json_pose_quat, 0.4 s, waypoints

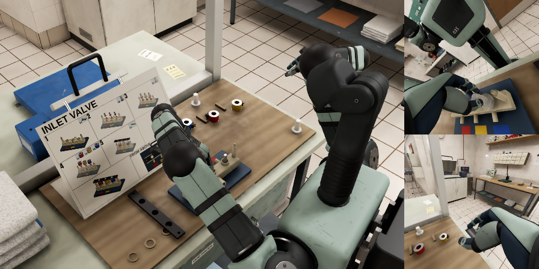R 383 -441 272, 67 23 -71, 33 -94 1, 14, tips 13 21 105, 13 58 106, 5 37 62, -8 34 55. L 447 -37 116, -1 1 -100, 94 35 -1, 13, tips 14 -28 104, 21 -51 106, 5 -55 105, -8 -36 47. Camera -71 648 1060, 43 -59 -68, -81 -59 0
{"right": {"position": [0.383, -0.441, 0.272], "rotation": [0.059, -0.911, -0.157, -0.376], "gripper": 0.014, "thumb": [0.013, 0.021, 0.105], "index": [0.013, 0.058, 0.106], "middle": [0.005, 0.037, 0.062], "ring": [-0.008, 0.034, 0.055]}, "left": {"position": [0.447, -0.037, 0.116], "rotation": [0.007, -0.572, -0.820, -0.001], "gripper": 0.013, "thumb": [0.014, -0.028, 0.104], "index": [0.021, -0.051, 0.106], "middle": [0.005, -0.055, 0.105], "ring": [-0.008, -0.036, 0.047]}}

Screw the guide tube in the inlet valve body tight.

{"right": {"position": [0.383, -0.440, 0.273], "rotation": [0.058, -0.912, -0.157, -0.375], "gripper": 0.013, "index": [0.013, 0.059, 0.106]}, "left": {"position": [0.445, -0.038, 0.116], "rotation": [0.005, -0.194, -0.981, -0.001], "gripper": 0.026, "thumb": [0.012, -0.021, 0.104], "index": [0.020, -0.060, 0.105], "middle": [0.005, -0.059, 0.105], "ring": [-0.008, -0.035, 0.051]}}
